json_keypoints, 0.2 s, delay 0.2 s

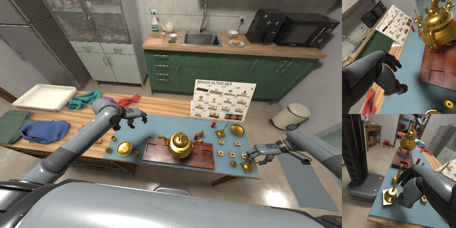R 354 -449 92, -35 16 -93, 19 98 10, 44, tips 17 17 123, 26 76 125, 6 77 125, -13 40 66. L 455 233 214, 0 1 -100, -70 71 0, 52, tips 17 -12 123, 27 -81 125, 6 -81 125, -13 -40 66. Base. Camera 124 8 772, 60 7 -80, 11 -99 0
{"right": {"points": [396.0, -467.5, 203.3, 348.5, -479.8, 89.3, 360.4, -417.6, 95.3], "thumb": [16.6, 16.6, 123.4], "index": [26.2, 76.4, 124.6], "middle": [5.6, 77.1, 124.8], "ring": [-13.1, 39.9, 66.2]}, "left": {"points": [454.6, 232.6, 334.3, 429.3, 259.1, 214.5, 479.8, 207.5, 214.1], "thumb": [16.6, -12.3, 123.4], "index": [26.7, -81.0, 124.9], "middle": [5.6, -80.8, 124.8], "ring": [-13.1, -40.1, 66.2]}, "base": [0.0, 0.0, 0.000]}

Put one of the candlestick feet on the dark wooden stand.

{"right": {"points": [387.4, -462.6, 189.7, 341.5, -475.3, 75.1, 353.1, -413.3, 81.1], "thumb": [16.8, 16.8, 123.4], "index": [26.8, 76.5, 124.6], "middle": [5.6, 76.5, 124.7], "ring": [-13.3, 40.0, 66.0]}, "left": {"points": [454.6, 232.6, 334.3, 429.2, 259.2, 214.5, 479.9, 207.5, 214.2], "thumb": [16.7, -12.1, 123.3], "index": [27.0, -81.2, 124.9], "middle": [5.6, -80.9, 124.7], "ring": [-13.3, -39.9, 65.7]}}
